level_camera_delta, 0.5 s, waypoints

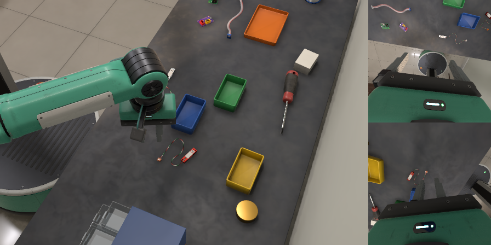R -70 787 510, -1 100 0, -100 -1 -6, 26. L -28 614 878, 0 100 0, -40 0 -92, 110. Camera 910, 0 82 57, 100 -1 0

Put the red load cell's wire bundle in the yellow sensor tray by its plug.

R510564508499541500500 L500500500
